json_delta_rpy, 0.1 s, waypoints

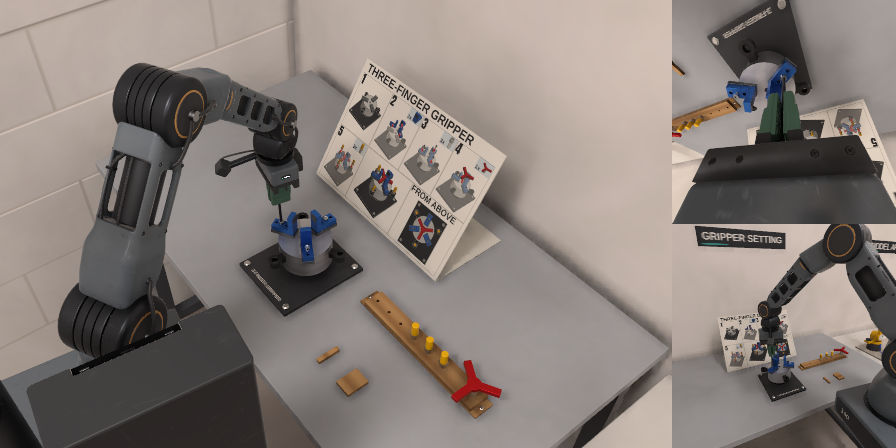R 319 -379 185, 0 0 -100, 100 -7 0, 4. Base. Camera -637 24 1162, 61 -34 -72, -49 -87 -1

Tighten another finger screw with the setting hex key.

{"arm": {"position": {"x": 0.0, "y": 0.0, "z": -5.2}, "rotation": {"roll": 0.0, "pitch": 0.0, "yaw": 11.8}, "grip": 0.00}}
